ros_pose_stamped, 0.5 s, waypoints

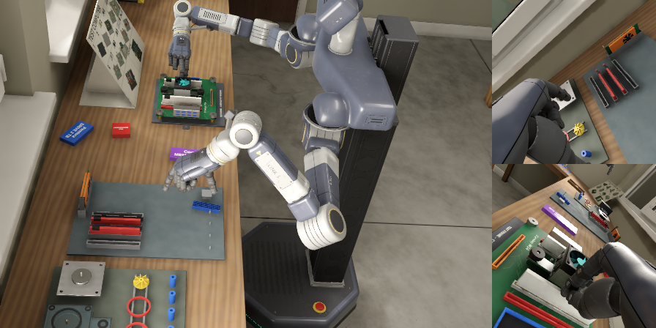R 464 -353 75, 1 32 -95, 1 95 32, 0, tips 13 46 122, 23 45 124, 8 53 127, -10 43 56, -22 41 51. L 430 398 251, 1 0 -100, -100 0 -1, 72, tips 15 13 123, 15 -106 123, 6 -43 74, -10 -40 66, -21 -39 59. Base. Camera 455 1471 1293, -11 -74 -66, -99 4 11
right_pose: {position: {x: 0.4637, y: -0.3532, z: 0.0750}, orientation: {x: 0.005, y: 0.987, z: 0.162, w: 0.004}}
right_gripper: {position: 0.0000}
right_thumb: {thumb_x: 0.0130, thumb_y: 0.0456, thumb_z: 0.1225}
right_index: {index_x: 0.0226, index_y: 0.0453, index_z: 0.1239}
right_middle: {middle_x: 0.0083, middle_y: 0.0527, middle_z: 0.1270}
right_ring: {ring_x: -0.0099, ring_y: 0.0433, ring_z: 0.0560}
right_little: {little_x: -0.0221, little_y: 0.0414, little_z: 0.0510}
left_pose: {position: {x: 0.4300, y: 0.3976, z: 0.2508}, orientation: {x: -0.708, y: 0.706, z: -0.001, w: 0.004}}
left_gripper: {position: 0.0721}
left_thumb: {thumb_x: 0.0151, thumb_y: 0.0126, thumb_z: 0.1228}
left_index: {index_x: 0.0155, index_y: -0.1056, index_z: 0.1234}
left_middle: {middle_x: 0.0062, middle_y: -0.0434, middle_z: 0.0740}
left_ring: {ring_x: -0.0097, ring_y: -0.0403, ring_z: 0.0656}
left_little: {little_x: -0.0214, little_y: -0.0388, little_z: 0.0593}
base: {forward: 0.0000, left: 0.0000, turn_left: 0.000}

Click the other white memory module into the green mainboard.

right_pose: {position: {x: 0.4628, y: -0.3570, z: 0.0725}, orientation: {x: 0.004, y: 0.988, z: 0.155, w: 0.001}}
right_gripper: {position: 0.0005}
right_thumb: {thumb_x: 0.0176, thumb_y: 0.0618, thumb_z: 0.1153}
right_index: {index_x: 0.0202, index_y: 0.0381, index_z: 0.1202}
right_middle: {middle_x: 0.0052, middle_y: 0.0387, middle_z: 0.1195}
right_ring: {ring_x: -0.0098, ring_y: 0.0426, ring_z: 0.0561}
right_little: {little_x: -0.0218, little_y: 0.0414, little_z: 0.0509}
left_pose: {position: {x: 0.4311, y: 0.3956, z: 0.2511}, orientation: {x: -0.708, y: 0.706, z: 0.000, w: 0.004}}
left_gripper: {position: 0.0729}
left_thumb: {thumb_x: 0.0155, thumb_y: 0.0124, thumb_z: 0.1230}
left_index: {index_x: 0.0154, index_y: -0.1061, index_z: 0.1235}
left_middle: {middle_x: 0.0063, middle_y: -0.0434, middle_z: 0.0741}
left_ring: {ring_x: -0.0097, ring_y: -0.0403, ring_z: 0.0648}
left_little: {little_x: -0.0209, little_y: -0.0389, little_z: 0.0585}
base: {forward: 0.0000, left: 0.0002, turn_left: 0.000}
